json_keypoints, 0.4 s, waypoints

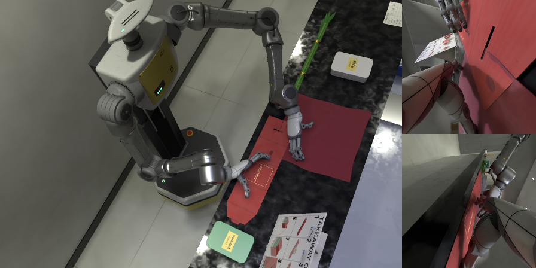R 618 -170 -3, 79 -2 -61, 8 99 7, 104, tips 6 -39 114, 23 143 112, 7 143 112, -12 143 108. L 742 64 -4, 71 2 -71, -8 99 -6, 104, tips 6 40 114, 26 -144 110, 7 -143 112, -11 -143 108. Base. Camera 846 -624 1451, -34 33 -88, 88 45 -17
{"right": {"points": [523.6, -167.3, 71.1, 613.2, -231.7, -6.7, 623.4, -108.7, 1.5], "thumb": [5.7, -39.5, 114.4], "index": [23.4, 142.5, 112.0], "middle": [6.6, 142.7, 112.0], "ring": [-11.5, 143.1, 108.3]}, "left": {"points": [657.3, 61.7, 80.8, 736.8, 125.4, -7.7, 747.3, 2.3, -0.5], "thumb": [5.7, 39.6, 114.4], "index": [25.8, -144.0, 110.2], "middle": [6.7, -142.7, 112.4], "ring": [-11.5, -143.1, 108.2]}, "base": [0.0, 0.0, 0.000]}

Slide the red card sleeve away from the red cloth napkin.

{"right": {"points": [508.2, -168.4, 67.6, 597.5, -232.9, -10.4, 607.5, -109.8, -2.6], "thumb": [5.7, -39.6, 114.2], "index": [30.6, 140.4, 112.7], "middle": [6.6, 142.6, 112.6], "ring": [-11.5, 143.4, 107.9]}, "left": {"points": [667.7, 62.8, 74.0, 746.8, 127.5, -14.3, 757.9, 4.5, -7.8], "thumb": [5.9, 39.9, 114.3], "index": [29.8, -138.0, 115.2], "middle": [6.6, -142.4, 112.2]}}
